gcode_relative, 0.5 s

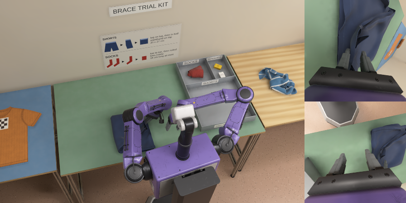R 341 -81 132, 3 24 -97, 11 96 24, 59. L 499 56 47, 6 66 -75, 7 75 66, 34. Base. Camera -582 402 1770, 56 -21 -80, -34 -94 1

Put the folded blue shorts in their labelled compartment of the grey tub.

T2 G91 G1 X-0.3 Y-13.6 Z13.7 A-0.4 B0.1 C0.2 S36.6
